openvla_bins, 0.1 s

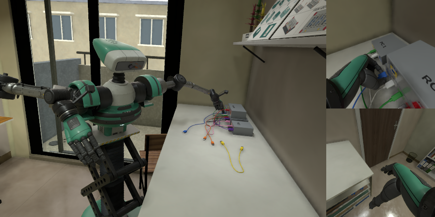R -216 139 720, 37 80 47, 44 29 -85, 96, tips 15 -12 123, 21 106 124, 4 106 125, -13 107 122, -28 104 102. L 504 33 1813, 39 91 12, -27 24 -93, 5, tips 16 -32 124, 16 -60 125, 6 -45 62, -10 -43 56, -22 -42 51. Base. Camera 568, 5 -96 -29

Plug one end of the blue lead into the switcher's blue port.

128 128 128 128 128 128 255 128 128 128 128 128 128 128 128 128 128 128 128 128 128 128 128 128 129 128 128 126 0 128 128 128 128 128 128 128 128 128 128 128 128 128 128 128 128 128 128
